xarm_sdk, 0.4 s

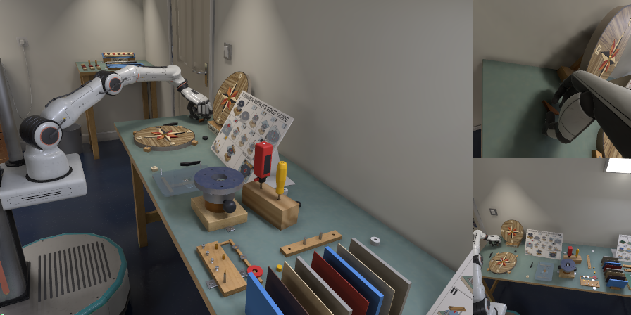R 833 259 826, 6 -6 -100, 70 -70 8, 11, tips 24 44 155, 25 90 157, 9 62 105, -14 57 94, -31 56 84. Base. Camera 141 -1448 1434, 44 80 -41, 89 -46 4
arm.set_servo_cartesian([833.4, 259.3, 826.4, 175.2, 0.1, 45.0])
arm.set_gripper_position(69)
arm.move_thumb(24.3, 43.6, 154.7)
arm.move_index(24.7, 90.1, 156.5)
arm.move_middle(8.8, 61.8, 105.2)
arm.move_ring(-13.7, 57.4, 93.7)
arm.move_little(-30.6, 55.8, 84.2)
base.move(0.0, 0.0, 0.0)

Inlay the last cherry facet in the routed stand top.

arm.set_servo_cartesian([833.5, 259.3, 826.6, 175.2, 0.1, 45.0])
arm.set_gripper_position(24)
arm.move_thumb(24.3, 47.7, 154.8)
arm.move_index(25.3, 84.0, 156.7)
arm.move_middle(8.5, 62.2, 104.9)
arm.move_ring(-13.7, 57.4, 92.9)
arm.move_little(-30.3, 55.8, 83.8)
base.move(0.1, -0.1, 0.0)
